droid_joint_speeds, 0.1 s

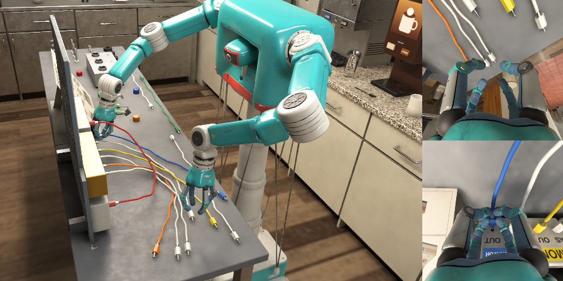R joints 60 33 -79 60 67 -55 0, 576 -229 68, 24 1 -97, 68 71 17, 13, tips 0 -11 122, 10 0 122, 0 15 123, -16 0 123. L joints 59 68 -90 113 56 -67 70, 400 360 131, 16 18 -97, -99 -2 -17, 37, tips 0 25 123, 25 0 123, 0 -25 123, -25 0 123. Torso joints 640. Base. Camera 743 1141 881, -37 -77 -52, -92 39 6

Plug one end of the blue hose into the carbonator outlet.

[0.01, -0.11, 0.03, -0.23, 0.06, 0.03, -0.15, 1.00, 0.000, 0.000, 0.000, 0.000, 0.000, 0.000, 0.000, 0.000, 0.000, 0.000, 0.000, 0.000, 0.00, 0.00, 0.00, 0.00, 0.00, 0.00, 0.00, 0.70, 0.000, 0.000, 0.000, 0.000, 0.000, 0.000, 0.000, 0.000, 0.000, 0.000, 0.000, 0.000, 0.000, 0.000, 0.000, 0.00]
